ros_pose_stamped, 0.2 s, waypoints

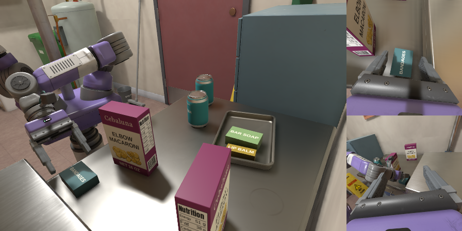R 373 -339 273, 78 61 -18, 62 -79 0, 94. L 536 -159 77, 73 8 -68, 11 -99 0, 81. Camera 1036 -208 413, -68 54 -50, 65 75 -9
right_pose: {position: {x: 0.3730, y: -0.3394, z: 0.2726}, orientation: {x: -0.726, y: -0.249, z: -0.606, w: 0.209}}
right_gripper: {position: 0.0940}
left_pose: {position: {x: 0.5358, y: -0.1588, z: 0.0767}, orientation: {x: -0.915, y: -0.050, z: -0.400, w: 0.020}}
left_gripper: {position: 0.0806}

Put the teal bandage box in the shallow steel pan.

right_pose: {position: {x: 0.3729, y: -0.3396, z: 0.2729}, orientation: {x: -0.726, y: -0.249, z: -0.606, w: 0.209}}
left_pose: {position: {x: 0.5393, y: -0.1578, z: 0.0642}, orientation: {x: -0.914, y: -0.051, z: -0.402, w: 0.023}}
left_gripper: {position: 0.0776}
